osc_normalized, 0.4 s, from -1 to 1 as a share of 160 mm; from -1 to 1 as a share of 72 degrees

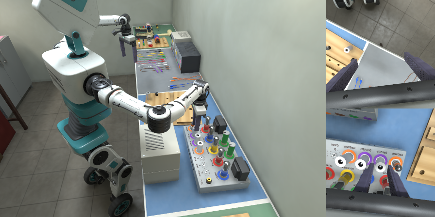R 400 -509 137, 1 0 -100, 61 80 0, 37. L 480 177 283, 0 0 -100, 0 100 0, 128. Base. Camera -259 -953 916, 52 56 -64, 72 -69 -1

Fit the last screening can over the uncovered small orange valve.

[0.050, 0.314, 0.191, 0.003, 0.001, 0.000, 0.42, 0.000, 0.000, 0.000, 0.000, 0.000, 0.000, -1.00, 0.000, 0.000, 0.000]
